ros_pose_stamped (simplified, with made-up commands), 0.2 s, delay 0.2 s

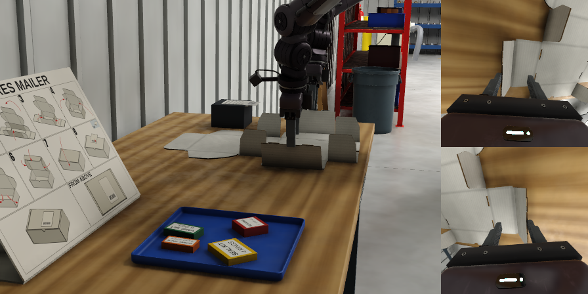R 471 -213 84, 0 25 -97, 1 -97 -25, 56. L 465 222 85, 1 -25 -97, 2 -97 25, 56. Base. Camera 258 1650 400, 25 -94 -23, -97 -26 0
right_pose: {position: {x: 0.4707, y: -0.2133, z: 0.0839}, orientation: {x: -0.992, y: -0.007, z: 0.000, w: 0.125}}
right_gripper: {position: 0.0558}
left_pose: {position: {x: 0.4646, y: 0.2224, z: 0.0846}, orientation: {x: 0.992, y: 0.012, z: 0.003, w: 0.126}}
left_gripper: {position: 0.0564}
base: {forward: 0.0000, left: 0.0000, turn_left: 0.000}

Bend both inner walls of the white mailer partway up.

right_pose: {position: {x: 0.4728, y: -0.2426, z: 0.0801}, orientation: {x: -0.997, y: -0.007, z: 0.000, w: 0.075}}
right_gripper: {position: 0.0547}
left_pose: {position: {x: 0.4660, y: 0.2521, z: 0.0800}, orientation: {x: 0.997, y: 0.012, z: 0.000, w: 0.074}}
left_gripper: {position: 0.0553}
base: {forward: 0.0003, left: 0.0000, turn_left: 0.000}
